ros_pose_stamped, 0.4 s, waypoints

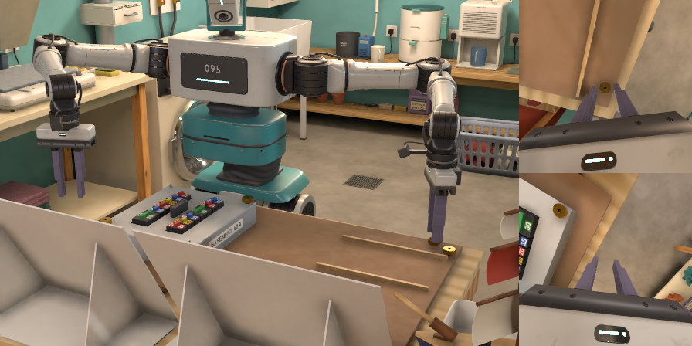R 508 -192 111, 0 0 -100, 37 -93 0, 37. L 197 625 45, 0 0 -100, -90 -43 0, 42. Base. Camera 1746 979 749, -83 -44 -34, -46 89 -1
right_pose: {position: {x: 0.5080, y: -0.1917, z: 0.1112}, orientation: {x: 0.983, y: 0.186, z: 0.001, w: 0.002}}
right_gripper: {position: 0.0366}
left_pose: {position: {x: 0.1967, y: 0.6247, z: 0.0453}, orientation: {x: 0.845, y: -0.534, z: -0.001, w: 0.001}}
left_gripper: {position: 0.0423}
base: {forward: 0.0000, left: 0.0000, turn_left: 0.000}

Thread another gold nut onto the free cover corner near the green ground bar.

right_pose: {position: {x: 0.5081, y: -0.1916, z: 0.1113}, orientation: {x: 0.983, y: 0.186, z: 0.001, w: 0.002}}
left_pose: {position: {x: 0.1974, y: 0.6249, z: 0.0271}, orientation: {x: 0.845, y: -0.535, z: -0.002, w: 0.001}}
left_gripper: {position: 0.0023}
